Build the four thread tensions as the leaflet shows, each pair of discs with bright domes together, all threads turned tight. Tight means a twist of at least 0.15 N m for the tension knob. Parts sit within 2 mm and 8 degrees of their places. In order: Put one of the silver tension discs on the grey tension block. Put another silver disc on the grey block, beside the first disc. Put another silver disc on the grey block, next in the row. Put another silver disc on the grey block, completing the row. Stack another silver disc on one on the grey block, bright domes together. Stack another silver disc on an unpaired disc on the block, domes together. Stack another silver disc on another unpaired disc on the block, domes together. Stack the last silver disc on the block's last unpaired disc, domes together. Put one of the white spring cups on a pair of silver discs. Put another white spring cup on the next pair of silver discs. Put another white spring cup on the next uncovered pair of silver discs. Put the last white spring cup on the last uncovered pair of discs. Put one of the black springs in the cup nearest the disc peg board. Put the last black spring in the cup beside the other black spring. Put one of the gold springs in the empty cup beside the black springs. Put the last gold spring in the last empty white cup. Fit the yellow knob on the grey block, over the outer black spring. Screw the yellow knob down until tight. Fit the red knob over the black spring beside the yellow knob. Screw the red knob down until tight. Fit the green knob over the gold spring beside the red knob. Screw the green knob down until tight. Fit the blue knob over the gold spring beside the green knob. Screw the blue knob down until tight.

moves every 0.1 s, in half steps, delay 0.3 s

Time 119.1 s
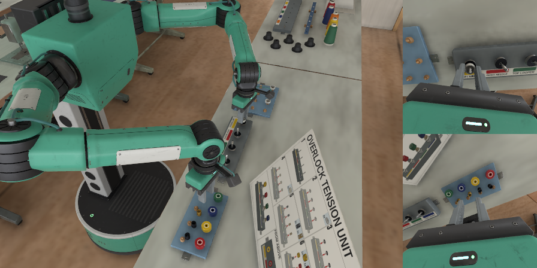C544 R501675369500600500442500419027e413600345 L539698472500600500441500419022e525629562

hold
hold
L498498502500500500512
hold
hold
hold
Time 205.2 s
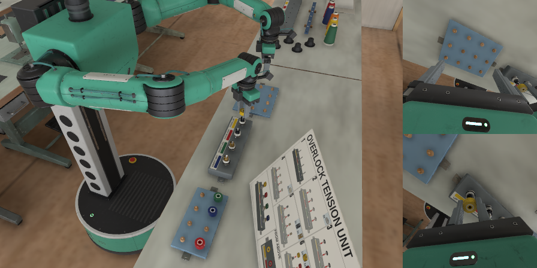C544 R537691472500600500552500415027e474618406 L564672522500600500490500401110e513618600

R498508500
R496508500
R496506500
R496502500
hold
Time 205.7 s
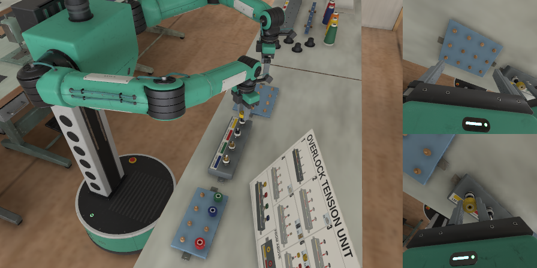C544 R537694472500600500552500415027e474619406 L564672522500600500490500401110e513618600

hold
R496500500502544500500
R496500500502590500500
R496500500500608500500
R496500500500610498500
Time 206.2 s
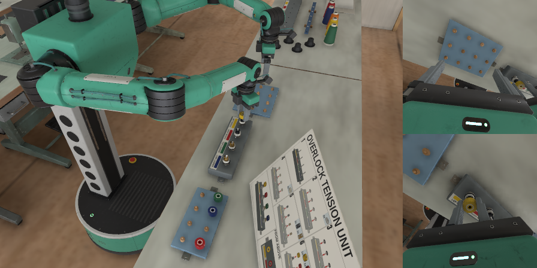C544 R537695472500600500541500409027e474619406 L564672522500600500490500401110e513618600

R496500500500610498500e501490508
R496500500500610498500
R496500500500610498500
R496500500500610498500
R496500500502610498500e501488508
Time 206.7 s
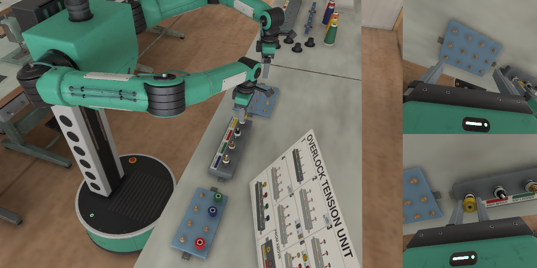C544 R537695472500600500444500417027e474616407 L564672522500600500490500401110e513618600

R496500500502610498500
R496500500500610498500
R496500500500610498500
R496500500500608498500e501486512
R496500500500608498500
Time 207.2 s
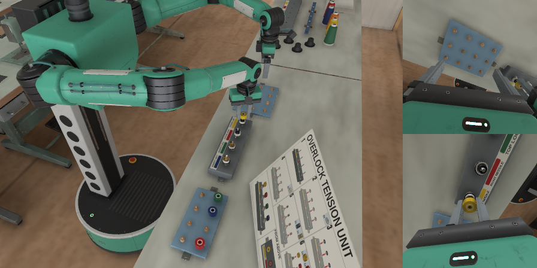C544 R537695472500600500400500505027e474613408 L564673522500600500490500401110e513618600

R496498500500610498500
R496498500500610498500
R496498500500608498500e501482516
R496498502500608498500
R496498502500610498500
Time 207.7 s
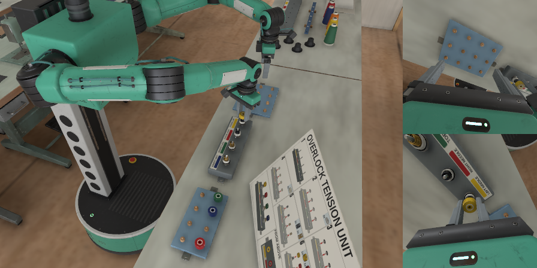C544 R537695472499600500452500588027e474608410 L564673522500600500490500401110e513618600

R496498502500610498500
R496498502500608498500e500478524
R496498502500608498500
R496498502500610498500e501492514
R496498502500608498500e502502506
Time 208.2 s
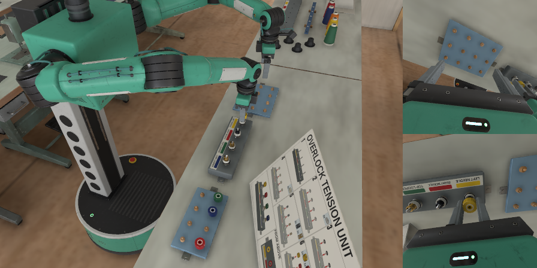C544 R537695472500600500550500587027e474602414 L564673522500600500490500401110e513618600

R496498502502608500500
R496498502502610498500e504506504
R498498502500610498500
R498498502502602498510
R498498504502564498508
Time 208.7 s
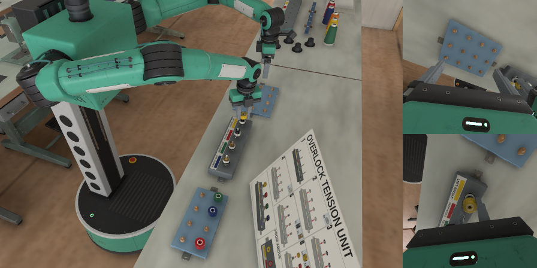C544 R537695472500600500600500503027e473599417 L564672522500600500490500401110e513618600

hold
hold
R496498496500500500500
hold
hold
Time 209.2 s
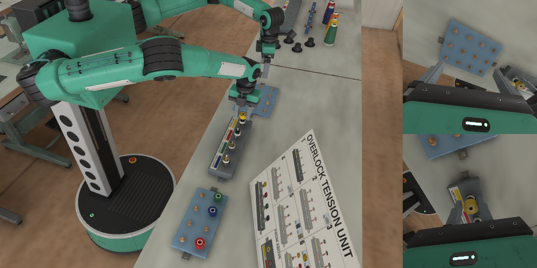C544 R537695472500600500590500456035e473597419 L564672523500600500490500401110e513618600

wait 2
R498498500500454500500
R498498498500410500500
R498498498500392500500
R496498498500392500500
R496498500500392500500
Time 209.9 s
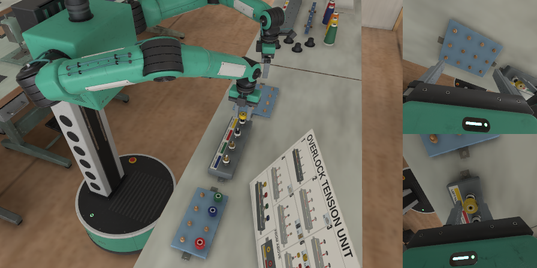C544 R537695472500600500597500477035e474600416 L564672523500600500490500401110e513618600

R496500498498392500500
R498498498498392500500
R498498500500392500500
R498498500500392500500
R496500498500392500500
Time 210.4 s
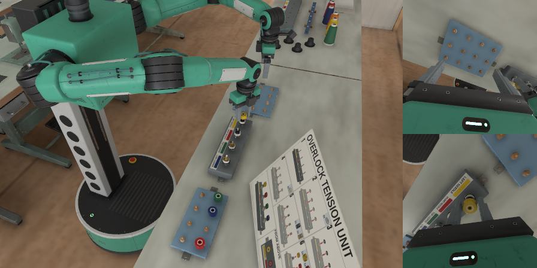C544 R537695472500600500571500570035e474606412 L564672522500600500490500401110e513618600

R496500498500390500500
R498498498500390500500
R498498500500392500500
R498498500500392500500e502518498
R496500498500392500500
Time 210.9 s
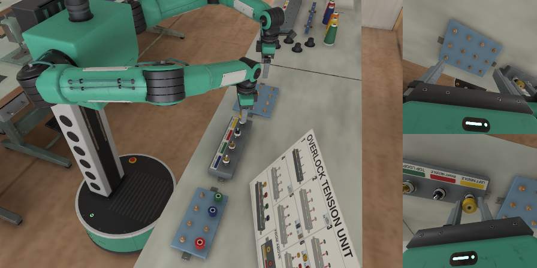C544 R537695472500600500477500597035e474612409 L564672522500600500490500401110e513618600

R496498498500392500500
R496498498500392502500
R498498498500390502500
R498498500500390500500
R496498500500392500500
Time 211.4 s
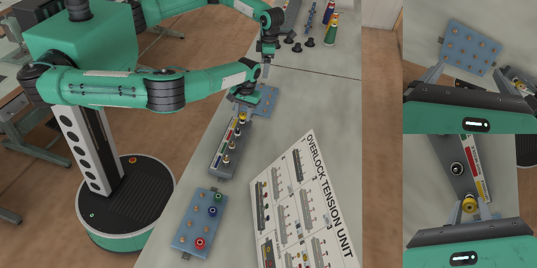C544 R537695472500600500405500532035e474616407 L564672522500600500490500401110e513618600

R496498500500392500500e500510500
R496500500500392500500
R498498500500392500500
R498498498500390500500
R498498498500390500500
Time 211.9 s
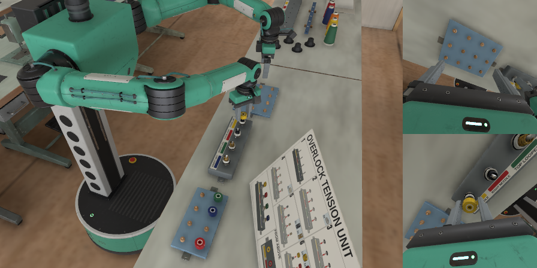C544 R537695472500600500423500436035e474619406 L564673522500600500490500401110e513618600

R496498498498392500500
R496498500498392500500
R496498500500398502500
R498498500500436502500
R498498498500478500500
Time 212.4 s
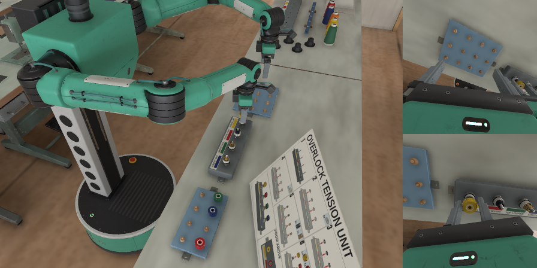C544 R537695472500600500514500401035e474622405 L564672522500600500490500401110e513618600

hold
R496498498500500498495
hold
hold
R498498500500502500495
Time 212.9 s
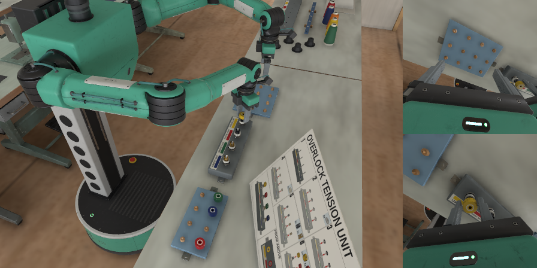C544 R537695472500600500551500414035e474623405 L564672522500600500490500401110e513618600

hold
R498498500500500500495
hold
hold
R498498500500544500500e501492508
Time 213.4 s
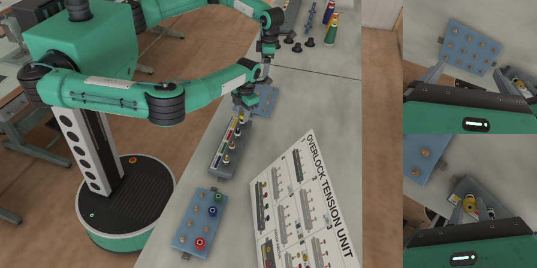C544 R537695472500600500550500414028e474623405 L564672522500600500490500401110e513618600

R498498500500590500500
R498498500500608500500
R498498500500608498500
R498498500500610498500
R498498500500610498500
R498498498500608498500
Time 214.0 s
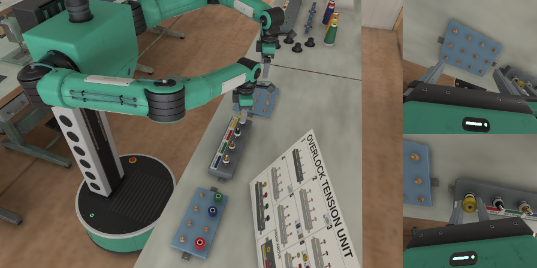C544 R537695472500600500480500402028e474620406 L564672522500600500490500401110e513619600

R498498498500608498500
R498498498500608498500e501486508
R498498498500608498500
R498498498500608498500
R496498498500608498500
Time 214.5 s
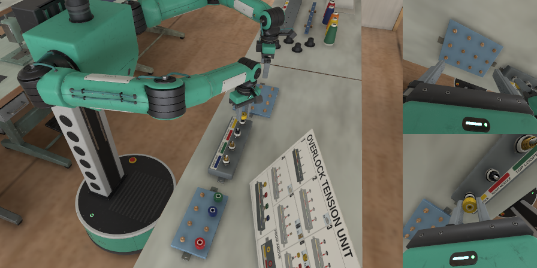C544 R537695472499600500406499466028e475618407 L564672522500600500490500401110e513619600

R496498498500610498500
R496498498500610498500
R496498498500608498500e501486510
R496498498500608498500
R496498500500608498500
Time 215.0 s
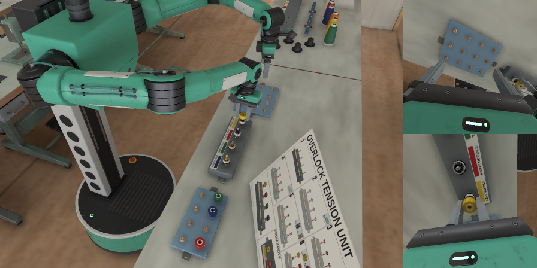C544 R537695472499600500422499562028e475615408 L564673522500600500490500401110e513618600

R494498500498608500500
R494496500500608500500
R494496500500608500500
R494496502500608500500e501480518
R494496502500608500500
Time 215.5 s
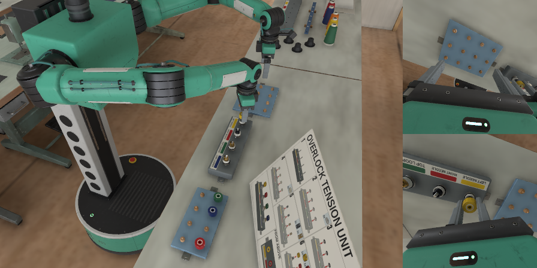C544 R538696472500600501511500599028e474610409 L564673522500600500490500401110e513618600

R496496502500608500500
R496496502500608500500
R496496504500608498500
R496496504500610498500
R496496504500608498500
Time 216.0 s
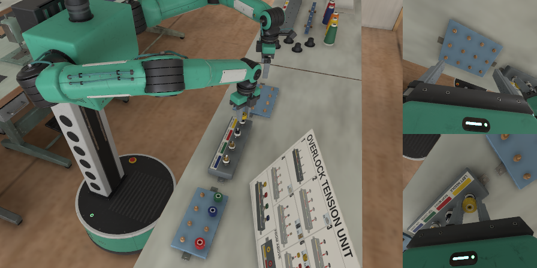C544 R537696472500600500590500543028e474605413 L564672522500600500490500401110e513619600

R498496504502600498510e500478526
R498496504502564498507
hold
hold
R498498498500500500500
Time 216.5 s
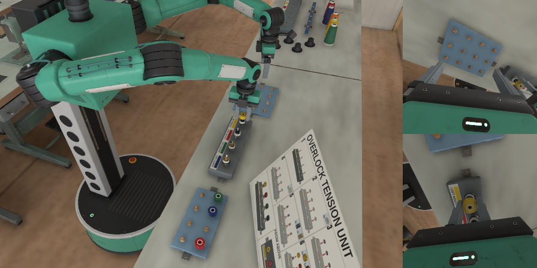C544 R537695472500600500590500457035e473598418 L564672522500600500490500401110e513618600

hold
hold
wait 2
R496498498500454500500
R496498498500410500500
R496500498500394500500
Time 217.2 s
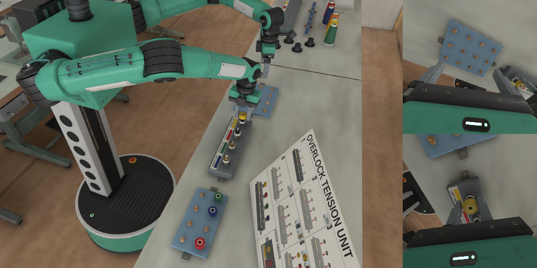C544 R537696472500600500590500456035e473598418 L564672522500600500490500401110e513618600

R498498498498392500500
R498498500498390500500
R496498498500390500500
R496498498500392500500
R498500498500392500500
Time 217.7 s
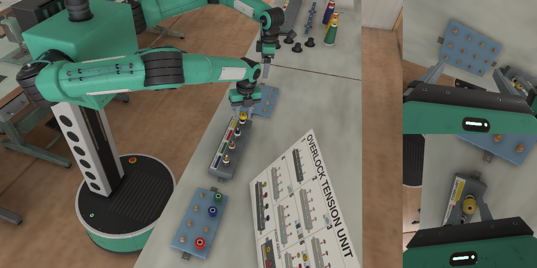C544 R537695472500600500593500537035e474604413 L564672522500600500490500401110e513618600

R498498500500392500500
R496498498500392500500
R496498498500392500500
R496500500500392500500
R498498500500392500500
